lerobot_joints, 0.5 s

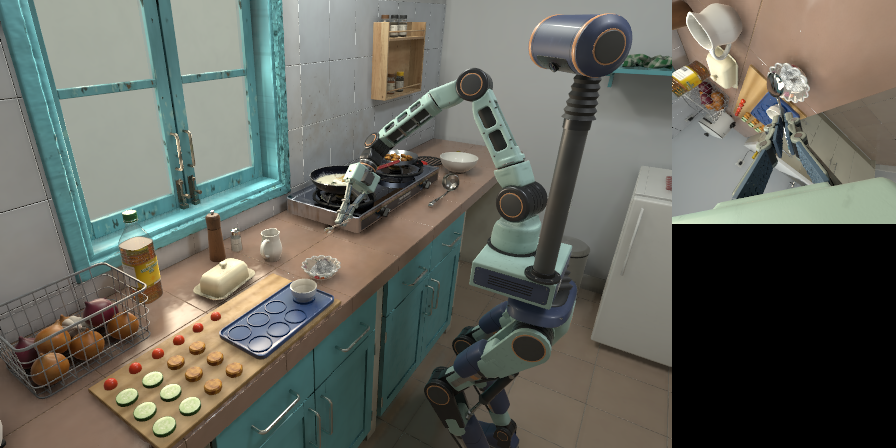R joints 18 29 25 106 44 53 -172, 507 218 176, 1 72 -70, -54 -58 -61, 6. Torso joints 320. Base. Camera -194 1278 750, 51 -75 -42, -83 -57 0
{"j1.pos": 18.2, "j2.pos": 28.6, "j3.pos": 25.5, "j4.pos": 105.8, "j5.pos": 44.3, "j6.pos": 52.6, "j7.pos": -172.4, "grip.pos": 4, "t1.pos": 319.9, "forward.pos": 0.0, "left.pos": 0.0, "turn_left.pos": 0.0}

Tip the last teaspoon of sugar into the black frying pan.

{"j1.pos": 16.0, "j2.pos": 37.6, "j3.pos": 38.3, "j4.pos": 105.8, "j5.pos": 31.5, "j6.pos": 42.8, "j7.pos": -165.7, "grip.pos": 0, "t1.pos": 318.5, "forward.pos": 0.0, "left.pos": 0.0, "turn_left.pos": 0.0}
